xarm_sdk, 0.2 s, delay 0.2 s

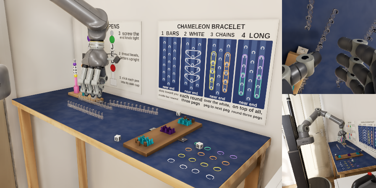R 571 51 70, -7 2 -100, -97 -24 6, 25, tips 0 -25 176, 30 23 178, 0 23 178, -30 23 178. Base. Camera -156 -706 336, 78 57 -26, 59 -81 0
arm.set_servo_cartesian([570.7, 51.4, 69.7, 176.5, 2.2, -76.3])
arm.set_gripper_position(142)
arm.move_thumb(0.0, -25.4, 175.9)
arm.move_index(30.3, 23.0, 177.7)
arm.move_middle(0.0, 23.3, 177.7)
arm.move_ring(-30.3, 23.3, 177.7)
base.move(0.0, 0.0, 0.0)

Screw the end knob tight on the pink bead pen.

arm.set_servo_cartesian([580.4, 60.4, 62.3, 178.6, 3.9, -87.8])
arm.set_gripper_position(143)
arm.move_thumb(0.0, -25.4, 176.0)
arm.move_index(30.3, 23.4, 177.8)
arm.move_middle(0.0, 23.6, 177.8)
arm.move_ring(-30.3, 23.2, 177.4)
